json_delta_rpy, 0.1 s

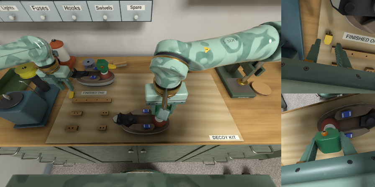R 328 -75 139, -2 -6 -100, -2 100 -6, 50. L 486 352 68, 0 1 -100, -3 -100 -1, 36. Base. Head 0 54. Camera 130 0 511, 59 0 -81, 0 -100 0

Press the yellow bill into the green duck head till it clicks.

{"right": {"position": {"x": 0.1, "y": 0.0, "z": -4.4}, "grip": 0.34}}
